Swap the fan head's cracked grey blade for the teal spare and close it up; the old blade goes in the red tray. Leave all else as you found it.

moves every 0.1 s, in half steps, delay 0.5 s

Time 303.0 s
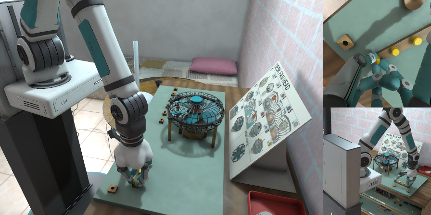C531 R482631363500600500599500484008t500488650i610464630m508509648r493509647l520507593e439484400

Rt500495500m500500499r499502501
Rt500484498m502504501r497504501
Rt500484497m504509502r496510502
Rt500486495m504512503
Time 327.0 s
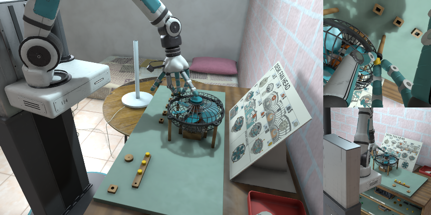C531 R518606455516597484565501576014t500485648i612464630m509512648r491512649l387463629e435476444

hold
hold
Ri501500499r502498499l498499499
Ri501500499l499500499
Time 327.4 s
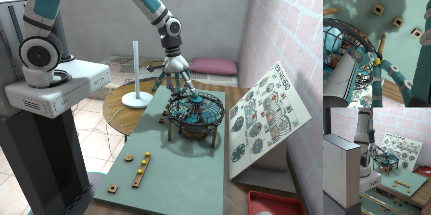C531 R518606455516597484565501576013t500485646i606465635m509511646r491512647l393465634e435476444

Rl499500499
Rr502497498l499500499
Ri501500499
hold
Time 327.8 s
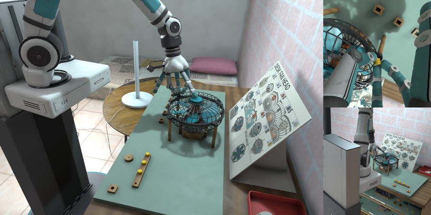C531 R518606455516597484565501576013t500485646i601467639m509511646r491512647l395466636e435476444

hold
hold
hold
R499498499i502499498l498499498
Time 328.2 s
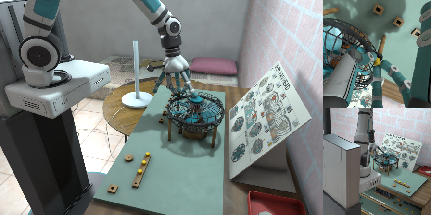C531 R518606455516597484565501576013t500485646i602467638m508512646r491512647l395466636e435476444

R499496499
R499492501
R499490501i503499497
R499490499i503499497l498499498
R499488499i504499497
R497490500
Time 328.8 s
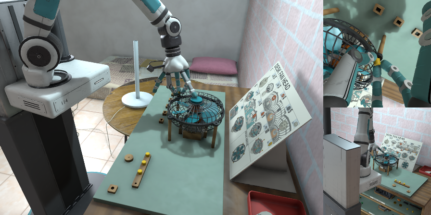C531 R518606455516597484565501576013t500485646i604466636m508511646r491512647l396466637e435476444

R497492500
hold
hold
hold
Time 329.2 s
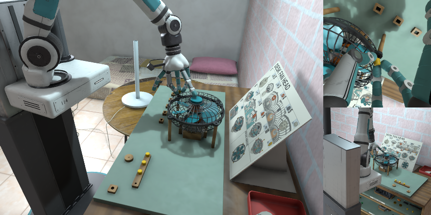C531 R518604455516597484565501576013t500485646i607465633m508511646r491512647l398466638e434476444

R497472497
R495448488501500499500
R483444464504498499500
R473456441504496499500
R469480423506494497500
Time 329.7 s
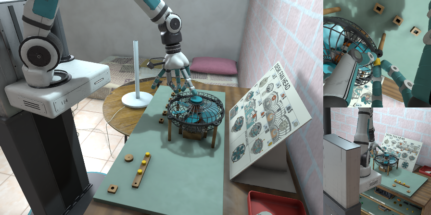C531 R518603455516597484565501576013t500485646i609465632m508511646r491512647l399467639e434475443

R466506418509494498500
R466518415509494498500
R466518415506494497500
R463518415506494497500
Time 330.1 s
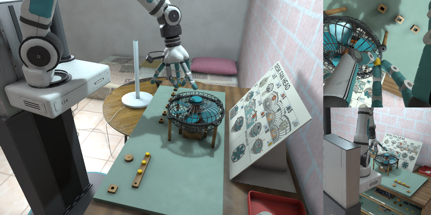C531 R515593448517598487564499577013t500485646i609465632m508511646r491512647l399467639e424472439

R463518415507494496500
R465518413507494496500
R465518413506494497500
R465520416506494497500
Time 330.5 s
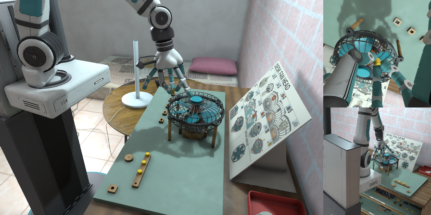C531 R509595432519598493561493579013t500485646i609465632m508511646r491512647l399467639e417470434

R465518416506494497500
R465518413506494497500
R465520413506494497500
R466520415506494497500
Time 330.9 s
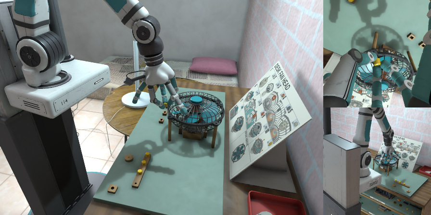C531 R502599413522598500557487581013t500485646i609465632m508511646r491512647l399467639e415470430

R465518416507494496500
R465518413507494496500
R465520416506494497500
R466524418504494496500
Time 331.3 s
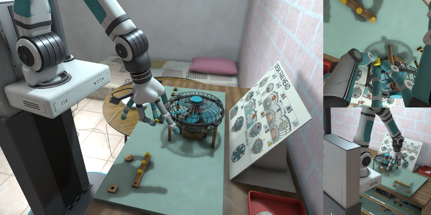C531 R495604395524597507553481583013t500485646i609465632m508511646r491512647l399467639e417471424

R467530422504494496500
R474548435504496496500
R480564451503498497500
R487562474
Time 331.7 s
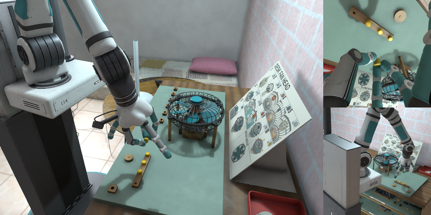C531 R487608376526595514548474584013t500485646i609465632m508511646r491512647l399467639e421474413

R495548491
R497524500
R497506503500500500500
hold
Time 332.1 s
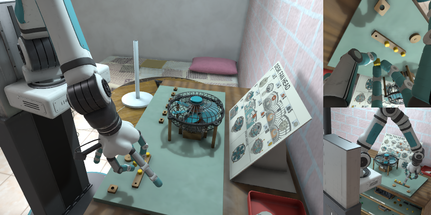C531 R481617360529594519544469584013t500485646i609465632m508511646r491512647l399467639e426480398

hold
R504506513
R509514525
R510514529
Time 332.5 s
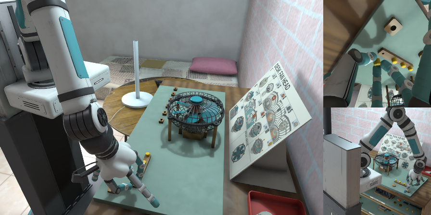C531 R480626358529594519544469584013t500485646i609465632m508511646r491512647l399467639e429484393

R507512526
R503510516
R500506506
R497502500
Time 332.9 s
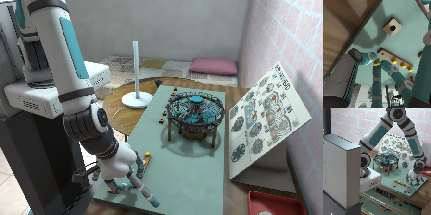C531 R481627360529594519544469584013t500485646i609465632m508511646r491512647l399467639e430484393

R497502500
hold
R499502499
Ri502499498l497500498
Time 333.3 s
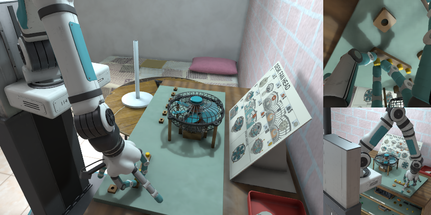C531 R482630364529594519544469584013t500485646i609465632m508511646r491512647l399467639e432485393

hold
Ri502499498
hold
Rt500502499l498499498
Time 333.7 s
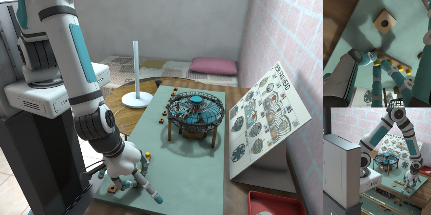C531 R482631364529594519544469584013t500486646i609465632m508512646r491512647l399467639e432485393

hold
R497502500
hold
R497504500
Rl498499498
R496502498
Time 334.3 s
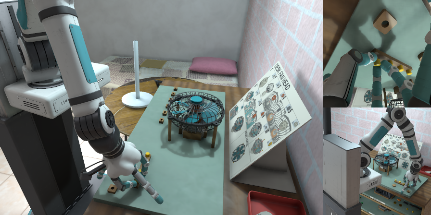C531 R482631364529594519544469584013t500486646i611464630m508512646r490513647l399467639e432485393

R496504498t500501500l498499498
R494504497l498499498
Rl498499498
R493504498t500499501l497499498
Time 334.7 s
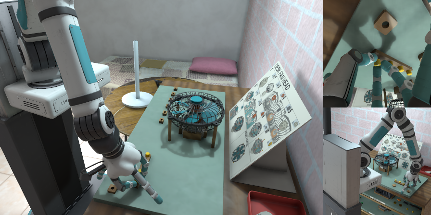C531 R482631363529594519544469584013t500487645i611464630m508512646r490513647l400467640e432485393

hold
R494502500
hold
hold
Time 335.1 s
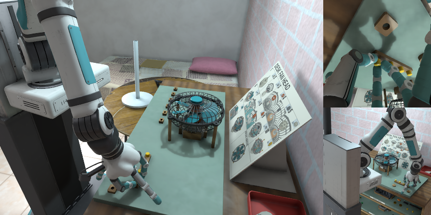C531 R482632363529594519544469584012t500489644i611464630m508512646r490513647l403468642e432485392

hold
Rt500499501m499499500r501499500l499500499
Rt500501500m500501500r500500501l501500500
Rt500499500r500501500l499500500
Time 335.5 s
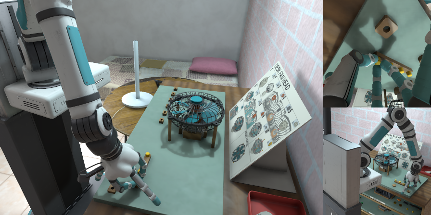C531 R481632362529594519544469584010t500489644i611464630m508512646r491511646l401468641e432485392

Rm501501499r500501499
R499502501t500497500r499501499l497499498
Rm501501500
Rt500492501m503504500r497504500l499499499
Rt500487503i501500500m504505501r496506500l493498495
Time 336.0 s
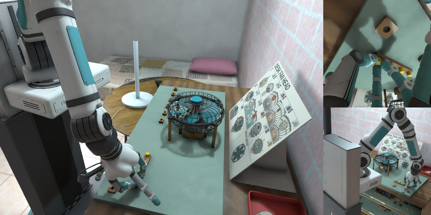C531 R481632362529594519544469584011t500490644i611464630m508513646r490512647l404469643e432485392

Rt500485504r497505500l491498494
Rt500493502i501500500l489497491
Rt500499501l492498493
Rl493498494
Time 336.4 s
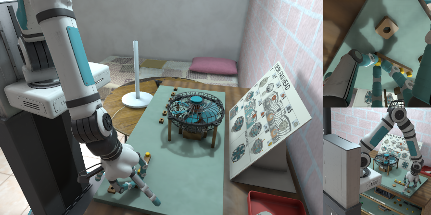C531 R481632362529594519544469584014t500489643i611464630m509514646r490513646l401468641e432486392

Rl494498494
Rl496499496
Rl497499497
R499490501499500501500
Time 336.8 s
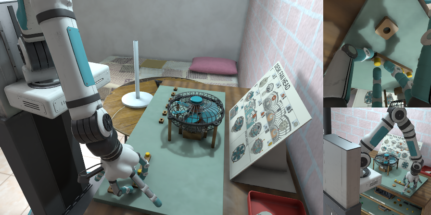C531 R481632362529594519544469584031t500475646i613464629m513518647r487519646l393465635e432486392

R500474500496500504500
R503468500494500511500
R509476498488500519500
R513484496483500526500
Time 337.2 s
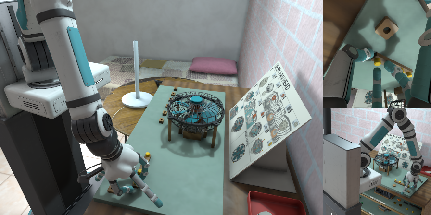C531 R481632362529594519544469584030t500477647i612464630m513518647r486519646l390465632e432486392

R514486495480500529500
R512488495483500526500
R507492496488500519500
R503494497491500511500
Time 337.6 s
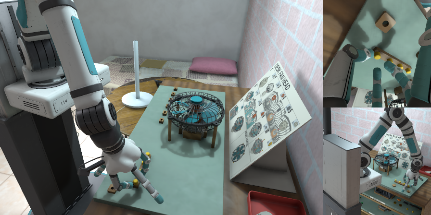C531 R482627362520597514546478586030t500477647i612464630m513518647r486519646l389464631e432483397

hold
hold
hold
hold
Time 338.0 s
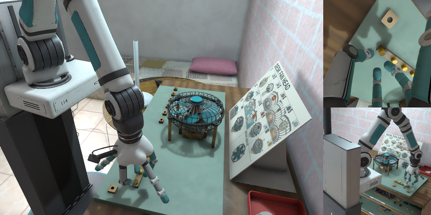C531 R484625361502600502548498587030t500477647i612464630m513518647r486519646l389464631e436482402

Rt500499500i503499496m501501500r499501500
Rl510503508
Ri504498496m501501500l512504509
Ri505498495l521507514
Rl525508514
Ri501500498l526508512
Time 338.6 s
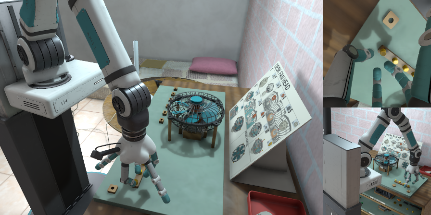C531 R484625360500600500548500587030t500477647i612464630m513519647r486519646l389464631e436482402

Rl527508509
Ri497501502l528509506
Ri497501502l528509504
Rl528509501
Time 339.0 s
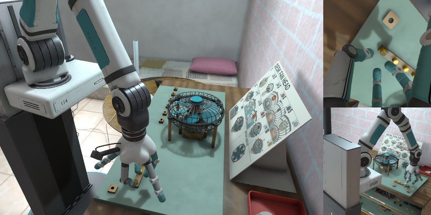C531 R484625360500600500548500587032t500476647i616462626m514519647r486520646l413472648e436482402

Rl528509498
Rl528509496
Rl525508494
Rl519506493
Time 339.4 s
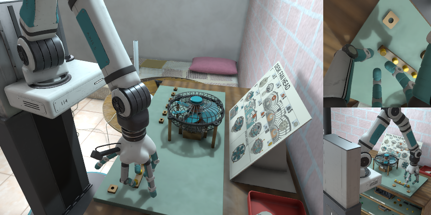C531 R484625360500600500548500587032t500476647i612464629m514519647r486520646l446482657e436482402

hold
Rl508503495
Rl508503494
Rl508503494
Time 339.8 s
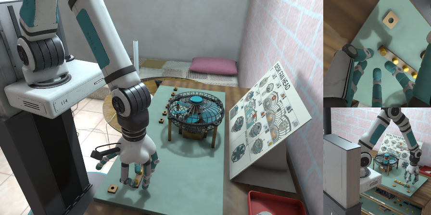C531 R484625360500600500548500587032t500476647i610464630m514519647r486520646l479493655e436482402

Rl507502494
Rl506502494
Rl505501495
hold
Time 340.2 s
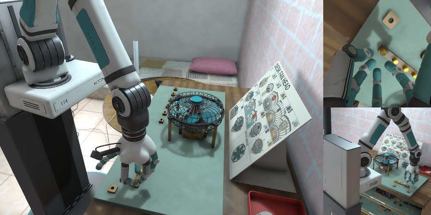C531 R484625360500600500548500587032t500476647i610464630m514519647r486520646l493498647e436482402

hold
R493508507
R486520515
R486526515
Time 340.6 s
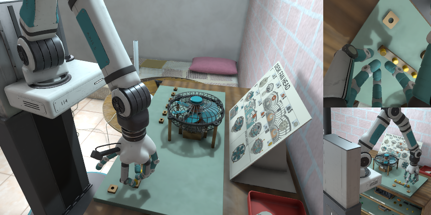C531 R484625360500600500548500587032t500476647i610464630m514519647r486520646l502500639e436482402

R491524508
R494518505
R497512503
hold
R499500499l498500501
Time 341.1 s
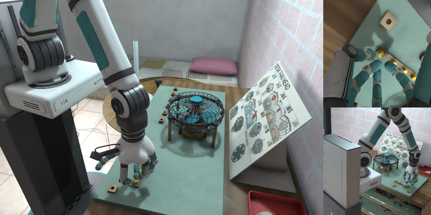C531 R483628362500600500548500587032t500476647i610464630m514519647r486520646l502500639e437483402

Rl496500502
Rl495500502
Rl494499503
Rl493498504
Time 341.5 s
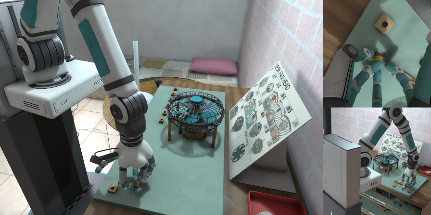C531 R482632363500600500548500587032t500476647i610464630m514519647r486520646l504501637e439484401

Rl494497505
Rl495496506
hold
R497502500l496495506
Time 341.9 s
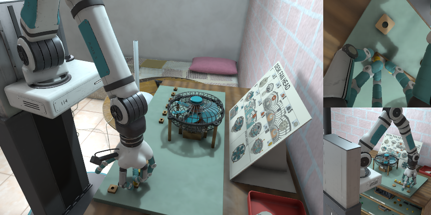C531 R482632363500600500548500587032t500476647i610464630m514519647r486520646l503502637e439484400

R497506500l496495506
R497508500
R496512501l493494506
R496512501l489494507
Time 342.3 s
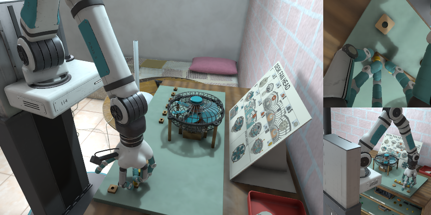C531 R482631363500600500548500587032t500476647i610464630m514519647r486520646l502501638e439484401

Rl484495509
Rm501501500l482498509
Rm502501500l480500510
Rm504501501l477502511
